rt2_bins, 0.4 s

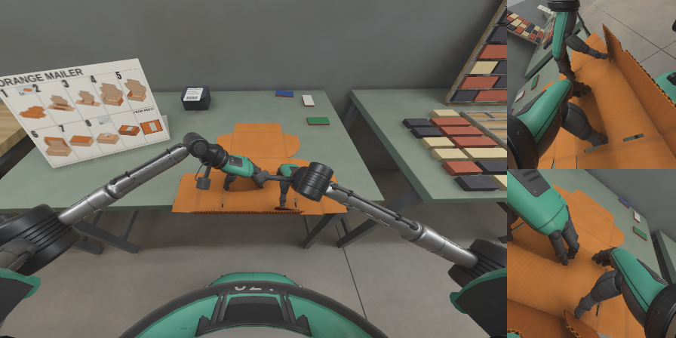R 399 -91 863, -1 11 -99, 100 -4 -2, 96, tips 15 -16 121, 21 105 124, 4 106 126, -13 107 122, -28 104 102. L 411 32 855, 1 -2 -100, -11 99 -2, 96, tips 15 9 123, 21 -105 124, 4 -106 125, -13 -107 122, -28 -104 102. Base. Head 0 48. Camera 109 0 1341, 61 0 -79, 0 -100 0

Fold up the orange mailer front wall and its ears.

0 128 147 147 123 138 130 0 128 128 128 128 128 128 128 128 128 128 128 128 128 128 128 128 128 128 128 128 128 29 128 128 128 128 128 128 128 128 128 128 128 128 128 128 128 128 128 128 128 128
